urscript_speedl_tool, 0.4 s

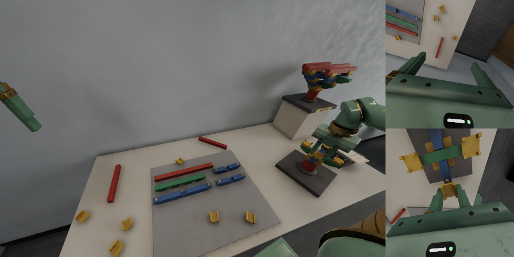R 529 417 357, 0 100 -1, 53 -1 -85, 31. L -389 159 193, 0 100 0, -92 0 -39, 110. Base. Head -23 38. Camera 599, 0 62 79, 100 0 0

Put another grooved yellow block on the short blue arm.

speedl(in_tool([0.014, -0.004, 0.011, 0.02, 0.01, 0.02]), a=5) # right
rq_move(206) # right
speedl(in_tool([0.000, 0.000, 0.000, 0.00, 0.00, 0.00]), a=5) # left
rq_move(0) # left
set_base([0.000, 0.000, 0.000])
set_head([0.00, 0.00])
